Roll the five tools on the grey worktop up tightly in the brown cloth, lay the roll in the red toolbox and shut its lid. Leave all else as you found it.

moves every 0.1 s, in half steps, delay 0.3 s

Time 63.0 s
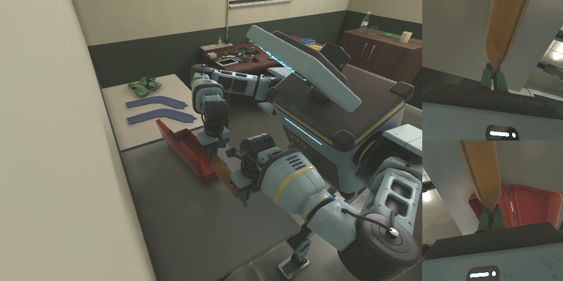C539 R498653410493600496414492449006e490603485 L526653365491600500586508550007e575603298

R445500582495494509500 L456498589502496515500e452490572
R443500582493494509500 L454500589500496515500
R444498580493494510500 L452498588500496515500
R443506577493496510500 L451504584500496515500
R441512568493496510500 L449510575498496516500
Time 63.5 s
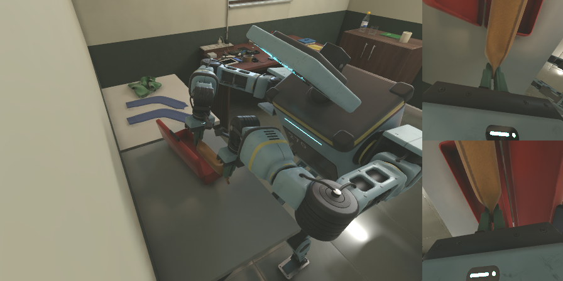C539 R483653433485598489419481445006e499606512 L513653390478598500582519554007e559601317

R446518549496496507500 L452518553497496512500
R454526530496498505500 L455528533498498506500e484512548
R458544515e506510508 L458546515499500504500e491516531
R464556509499500504500e502502501 L463556506498500506500e492528521
R476552504 L477552502
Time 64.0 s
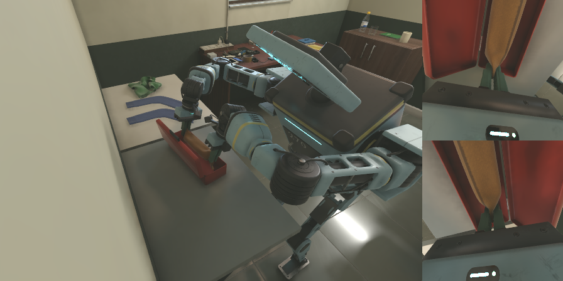C539 R468656451477596483423471443006e511610530 L500656410468595497577528557007e549602339

R493550502 L494550500
R505536504501502498500 L505534504502502499500
R514526510504502493500 L514528510506500493500
R522518517510500488500 L522520517510500488500
R527514520513500485500 L527514520511500484500
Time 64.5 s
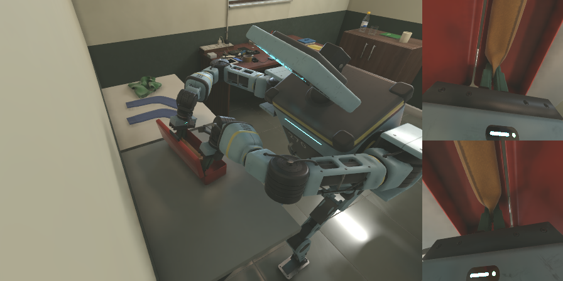C539 R461669453476595482423470443006e511613530 L494670411465594496577530557007e547609345

R527512520513500483500 L526512518513500483500
R522512517514500481500 L522512517514500481500
R516512511510500486500 L516512511510500486500
R510512507507500491500 L510512507507500491500
R505508504504500495500 L505508504504500495500
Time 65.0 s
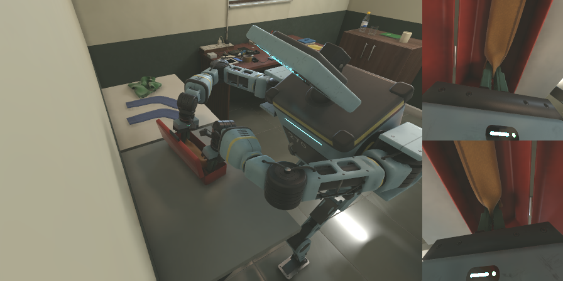C539 R468674458488599492420486442006e511614530 L500674416478597506580514559007e547615344

hold
hold
hold
R498500501501500498518 L501500498501500498517
R494496500501500496500 L500498494503500497518
